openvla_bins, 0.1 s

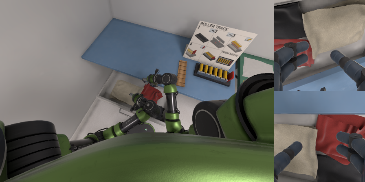R 98 -63 817, -12 13 98, 94 33 7, 55, tips 0 -37 146, 12 35 147, -12 35 147. L -5 58 754, -13 4 99, -78 -63 -8, 35, tips 0 27 145, 12 -25 147, -12 -26 147. Base. Head -9 66. Camera 1584, 0 -41 -91

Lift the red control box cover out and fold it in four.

136 131 128 127 130 125 139 128 127 128 128 129 128 128 130 128 128 128 128 128 128 128 71 128 128 128 128 128 128 128 128 128 128 128 128 128 128
